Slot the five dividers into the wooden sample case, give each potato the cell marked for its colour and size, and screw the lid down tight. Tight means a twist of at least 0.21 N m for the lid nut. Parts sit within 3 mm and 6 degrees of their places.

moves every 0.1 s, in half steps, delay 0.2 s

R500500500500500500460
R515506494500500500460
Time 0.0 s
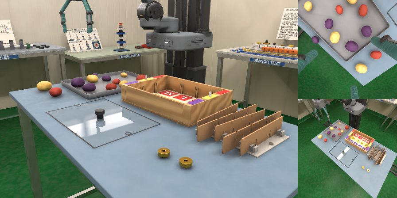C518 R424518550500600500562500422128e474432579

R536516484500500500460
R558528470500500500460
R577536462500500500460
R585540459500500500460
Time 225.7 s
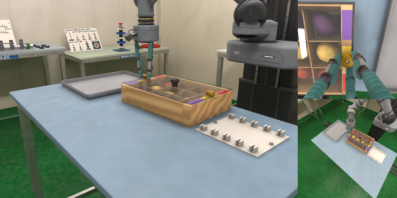C518 R496558511500600500402500519028e539445499

R500500500500620500500
R500500500500610500500
R500500500500596500500
R500500500500574500500
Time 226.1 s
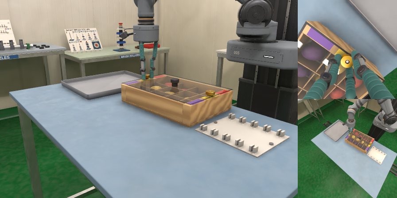C518 R496558511500600500453500588028e541447499

R500500500500550500500
R500500500500524500500
hold
hold
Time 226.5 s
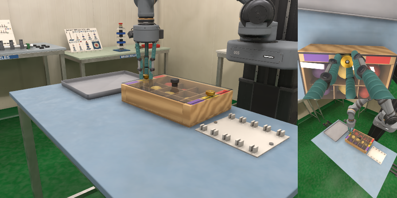C518 R496558511500600500508500600028e541448498

R500500500500484500514
R500500500500464500508
R500500500500438500500
R500500500500414500500
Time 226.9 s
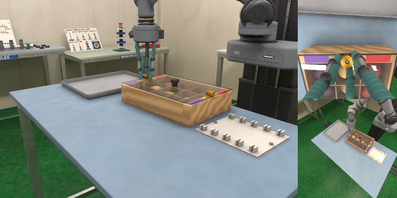C518 R496558511500600500507500600030e541448498

R500500500500396500500
R500500500500386500500
R500500500500380500500
R500500500500380500500
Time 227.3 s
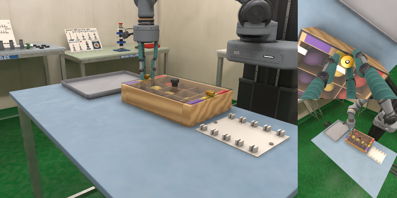C518 R496559511500600500449500586037e540447499

R500500500500380500500
R500500500500380500500
R500500500498380500500
R500500500498380500500e498500504
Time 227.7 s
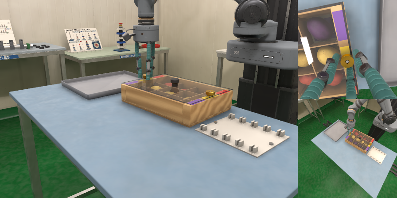C518 R496559511500600500401500515037e539445499

R500500502500380500500
R502500500500380500500
R500500500500380500500
R498500500500380500500
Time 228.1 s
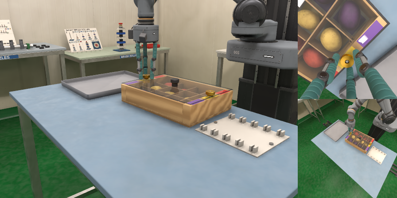C518 R496558511500600500427500432037e539445500

R500500500500380500500
R502500500500380500500
R500500500500380500500
R500500500500380500500
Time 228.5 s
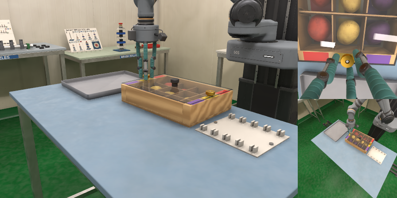C518 R496558511500600500508500400037e537443501

R498500500500380500500
R500500500500380500500
R500500500500380500500
R500500500500382500500
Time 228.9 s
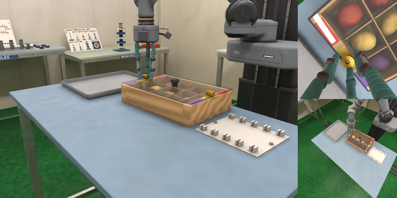C518 R496558511500600500583500444037e536442502

R500500500500390500500
R500500500500404500500
R500500500500428500500
R500500500500454500463
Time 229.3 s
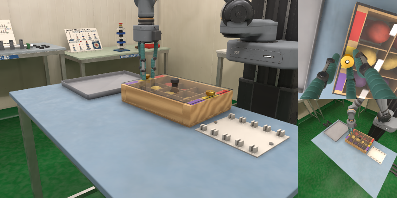C518 R496558511500600500596500527037e535440504

R500500500500492500500
R500500500500528500500
R500500500500558500500e505508492
R500500500500582500500
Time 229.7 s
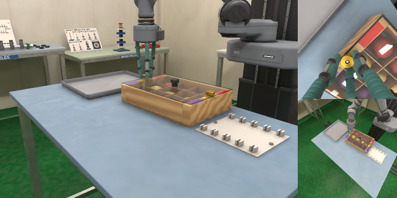C518 R496558511500600500581500558029e534440504

R500500500500602500500
R500500500498614500500
R500500500498618500500
R500500500498620500500
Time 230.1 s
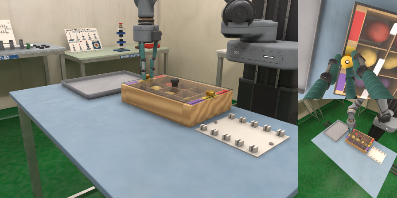C518 R496558511500600500600500505028e536441503

R500500500498622500500
R500500500498620500500
R500500500498620500500
R500500500498622500500
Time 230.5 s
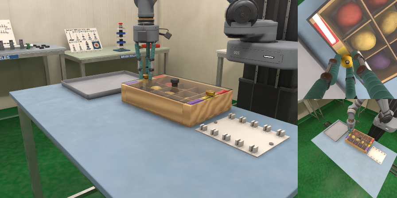C518 R496559511500600500566500425027e536442502

R500500500498622500500
R500500500498620500500
R500500500500620500500
R500500500500616500500
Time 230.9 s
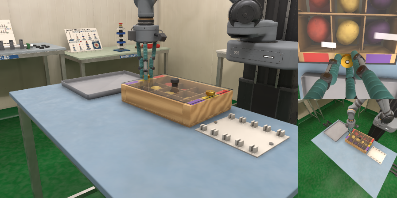C518 R496559511500600500482500402027e537443501

R500500500500598500500
R500500500500578500500e507508495
R500500500500568500500
R500500500500566500500
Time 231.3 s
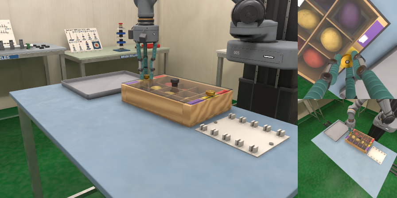C518 R496559511500600500415500447027e538444500

R500500500500568500500
R500500500500568500500
R500500500500568500500
R500500500498566500500
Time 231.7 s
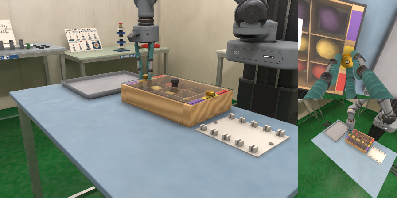C518 R496559511500600500400500494027e539446499

R500500500500552500500
R500500500500488500500
hold
hold
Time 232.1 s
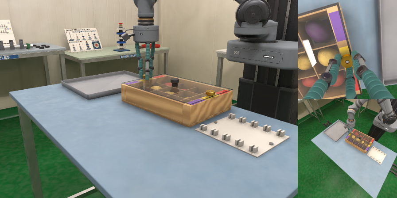C518 R496559511500600500407500536027e540446499

hold
hold
R500500500500496500515
hold
hold
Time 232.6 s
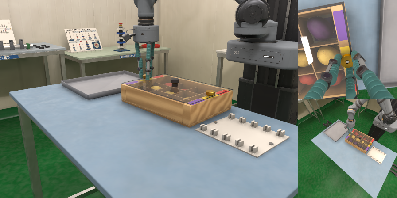C518 R496559511500600500403500525027e539446499

hold
R500494500
R500472500
R502446502500500500528
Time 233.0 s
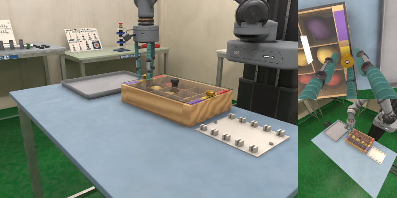C518 R496559511500600500403500523042e539446499

R509420507
R517406512
R520402516
R520406518
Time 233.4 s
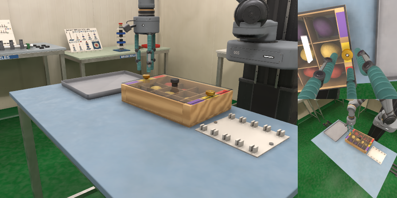C518 R497548512500600500403500523049e545441498

R517426514
R511452509
R506478505
R502494502
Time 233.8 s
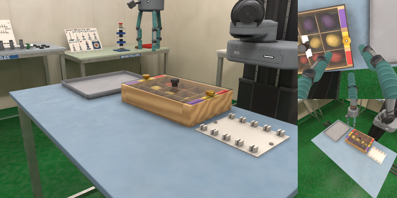C518 R501528515499600500403499523070e554433498

hold
R500500500
hold
hold
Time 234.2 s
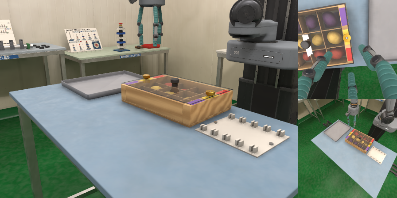C518 R502526516500600500403500523070e555433498

hold
hold
hold
hold
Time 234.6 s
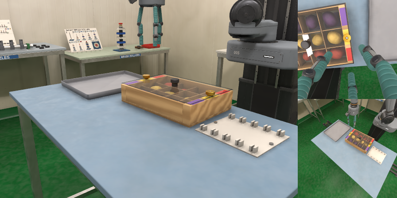C518 R502526516500600500403500523070e555433498

hold
hold
hold
hold
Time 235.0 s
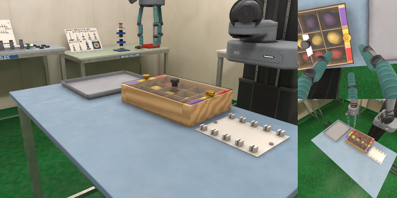C518 R502526516500600500403500523070e555433498

done
